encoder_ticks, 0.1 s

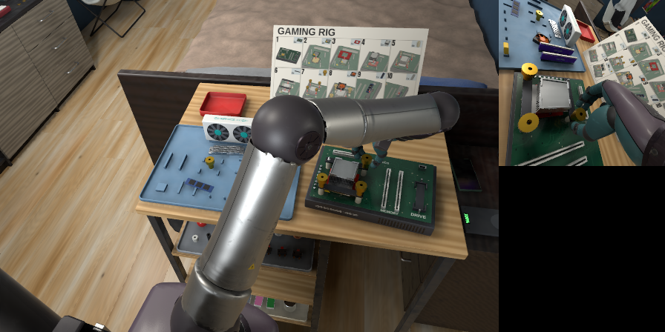R joints 25 37 -15 74 48 77 -107, 554 -206 107, 0 0 -100, 59 81 0, 29, tips 15 25 125, 24 69 125, 6 69 125, -10 40 66, -21 39 60. Torso joints 560. Base. Camera -109 -193 774, 62 28 -73, 33 -94 -8
2337,2469,1873,2894,2594,2926,835,29,15,25,125,24,69,125,6,69,125,-10,40,66,-21,39,60,560,0,0,2048

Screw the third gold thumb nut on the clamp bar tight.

2336,2469,1873,2895,2594,2926,835,28,14,27,124,24,68,125,6,68,125,-10,40,66,-21,39,60,560,0,0,2048
